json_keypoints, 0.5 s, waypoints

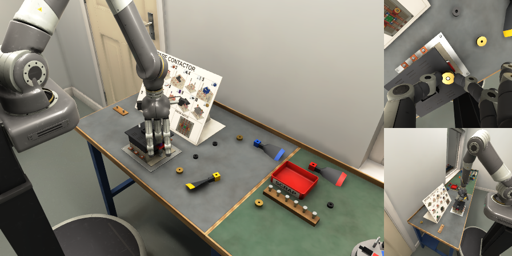R 411 -121 116, 0 0 -100, -58 -81 0, 20, tips 0 -23 176, 30 106 172, 0 20 178, -30 97 175. Base. Camera -90 -890 831, 52 60 -60, 75 -66 -1
{"arm": {"points": [411.6, -120.2, 236.1, 422.9, -104.5, 116.0, 399.8, -136.8, 116.1], "thumb": [0.0, -22.6, 175.8], "index": [30.3, 106.2, 171.5], "middle": [0.0, 20.5, 177.9], "ring": [-30.3, 96.7, 175.3]}, "base": [0.0, 0.0, 0.000]}

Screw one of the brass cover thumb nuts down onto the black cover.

{"arm": {"points": [409.8, -120.4, 237.1, 422.3, -121.6, 117.1, 397.2, -119.4, 117.1], "thumb": [0.0, -12.9, 172.4], "index": [30.3, 107.8, 170.4], "middle": [0.0, 3.6, 171.2], "ring": [-30.3, 94.3, 176.6]}}
